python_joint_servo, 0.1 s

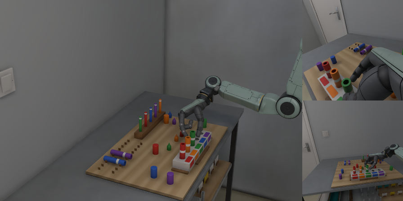R joints -6 4 95 55 -86 -17, 461 258 103, -47 54 -70, 75 66 1, 18, tips 19 31 149, 20 82 151, 8 53 85, -14 49 79. Torso joints 700. Base. Camera -293 1582 899, 54 -74 -39, -81 -59 0
arm.servo_j([-0.104, 0.065, 1.667, 0.960, -1.497, -0.299])
arm.gripper.move(0.018)
arm.move_thumb(0.019, 0.031, 0.149)
arm.move_index(0.020, 0.082, 0.151)
arm.move_middle(0.008, 0.053, 0.085)
arm.move_ring(-0.014, 0.049, 0.079)
torso.move(0.700)
base.move(0.000, 0.000, 0.000)

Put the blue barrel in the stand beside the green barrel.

arm.servo_j([-0.090, 0.097, 1.755, 0.955, -1.578, -0.218])
arm.gripper.move(0.017)
arm.move_thumb(0.019, 0.030, 0.149)
arm.move_index(0.020, 0.082, 0.150)
arm.move_middle(0.008, 0.053, 0.088)
arm.move_ring(-0.014, 0.048, 0.079)
